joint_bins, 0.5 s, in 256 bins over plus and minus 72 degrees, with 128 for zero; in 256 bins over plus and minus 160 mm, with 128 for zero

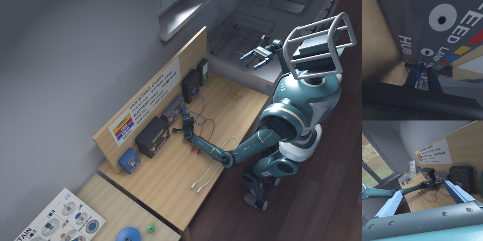R joints 9 17 15 140 -94 83 -12, 366 -128 336, 42 90 -16, 87 -44 -23, 110. L joints 26 27 -33 60 -33 36 -24, 620 170 63, 71 -70 -2, 3 0 100, 25. Torso joints 451. Base. Camera -8 919 1314, 39 -44 -81, -81 -58 -7

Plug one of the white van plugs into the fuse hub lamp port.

128 128 128 128 128 128 128 255 105 148 136 173 128 98 133 78 128 128 128 128
